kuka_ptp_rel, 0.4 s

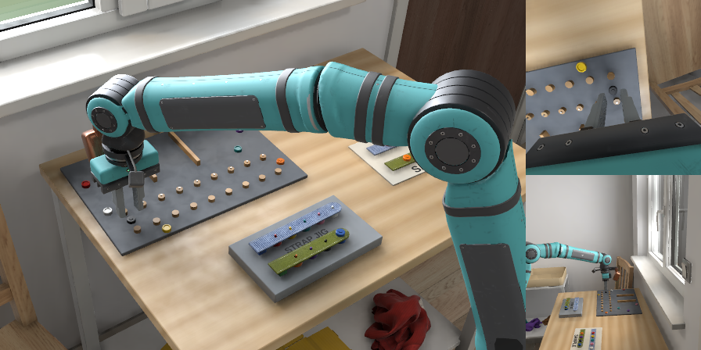R joints -12 19 90 0 71 30, 815 164 45, 0 0 -100, 31 95 0, 25. Base. Camera 91 809 923, 43 -64 -64, -81 -59 4

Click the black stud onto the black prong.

PTP_REL {A1 -0.01, A2 0.33, A3 0.96, A4 0.00, A5 -1.27, A6 0.01}
